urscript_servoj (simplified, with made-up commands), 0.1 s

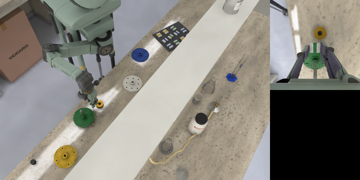R joints 105 108 -70 108 -66 102 -94, 521 -309 982, 0 1 -100, 97 23 0, 35. Torso joints 597. Base. Camera 1176 -557 2219, -38 35 -86, 65 76 2
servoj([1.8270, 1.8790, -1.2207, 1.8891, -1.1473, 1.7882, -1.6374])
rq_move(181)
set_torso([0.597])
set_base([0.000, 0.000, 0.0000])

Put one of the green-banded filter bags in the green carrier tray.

servoj([1.8089, 1.8664, -1.2624, 1.7914, -1.2044, 1.7898, -1.7324])
rq_move(186)
